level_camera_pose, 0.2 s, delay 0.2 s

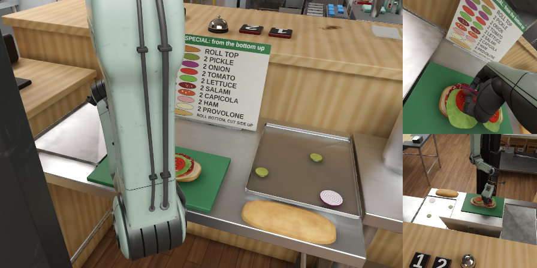R -133 548 756, -1 100 -1, 61 1 79, 1, tips 22 40 130, 24 66 132, 8 53 85, -13 49 76. Base. Camera 609, 2 54 84, 100 -4 0
R467637439499600499561501579001t500500500i500500500m500500500r500500500 B500500500

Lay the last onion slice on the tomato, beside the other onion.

R465635437487598484560521578037t498478507i495529506m500500504r500500504
